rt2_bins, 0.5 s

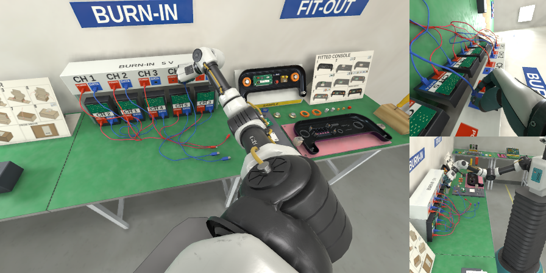R 611 -557 242, 59 -38 -72, 53 85 -2, 2, tips 17 36 124, 16 59 125, 6 45 63, -10 43 56, -22 42 51. Base. Head -49 49. Camera 52 -63 688, 42 -49 -76, -75 -66 2

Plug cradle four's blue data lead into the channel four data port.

0 134 122 129 127 127 130 255 128 128 128 129 128 127 128 128 128 128 128 128 129 128 127 128 128 128 128 128
